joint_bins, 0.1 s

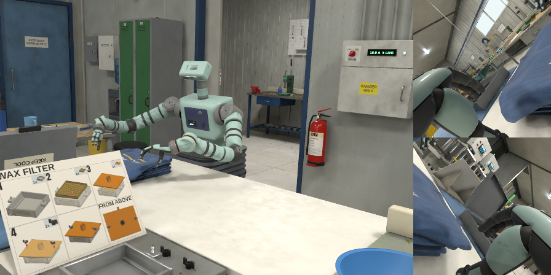R joints 52 50 -22 83 99 -45 -17, 678 -203 917, 40 38 -83, 62 55 55, 59, tips 13 5 105, 18 75 106, 4 77 105. L joints 47 43 -9 84 94 -56 -16, 674 225 916, 41 -37 -83, -63 54 -56, 65, tips 13 -2 105, 18 -79 105, 3 -78 105. Torso joints 175. Base. Camera 1838 1620 1386, -73 -66 -19, -67 74 3

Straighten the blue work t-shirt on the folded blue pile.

129 121 133 116 141 123 107 176 128 128 128 128 128 128 128 128 128 130 123 131 117 139 126 109 193 128 128 128 128 128 128 128 128 128 128 128 128 128
